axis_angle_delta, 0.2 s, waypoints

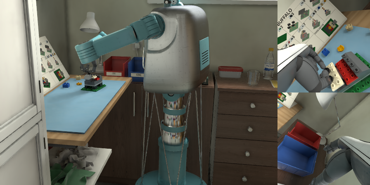R 300 -468 284, 0 0 -100, 100 0 0, 96, tips 15 -12 123, 21 106 124, 4 106 125. L 456 162 100, 0 0 -100, -99 -12 0, 0, tips 17 -35 106, 19 -54 107, 7 -43 68. Base. Camera -590 1696 557, 41 -86 -29, -90 -43 0

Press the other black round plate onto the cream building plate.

right position: 0.0 0.0 -0.1
left position: 0.0 -0.1 0.0; rotation: -0.06 -0.05 -1.00 0.9; thumb: 0.0 -0.1 -0.1; index: 0.0 0.0 0.0; middle: 0.0 0.0 0.2
